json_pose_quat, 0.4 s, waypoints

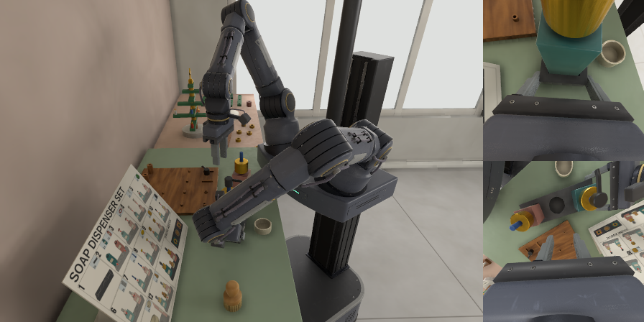R 398 -58 224, 0 0 -100, 83 55 0, 39. L 447 59 24, -45 -46 -76, -71 70 0, 88. Base. Camera 768 644 672, -47 -73 -50, -84 54 0
{"right": {"position": [0.398, -0.058, 0.224], "rotation": [0.001, 0.474, 0.881, 0.002], "gripper": 0.039}, "left": {"position": [0.447, 0.059, 0.024], "rotation": [0.317, 0.362, -0.866, 0.133], "gripper": 0.088}, "base": [0.000, 0.000, 0.000]}

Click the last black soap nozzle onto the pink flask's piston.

{"right": {"position": [0.359, -0.206, 0.154], "rotation": [0.002, 0.622, 0.783, 0.000]}, "left": {"position": [0.447, 0.059, 0.025], "rotation": [0.316, 0.362, -0.867, 0.132], "gripper": 0.081}}
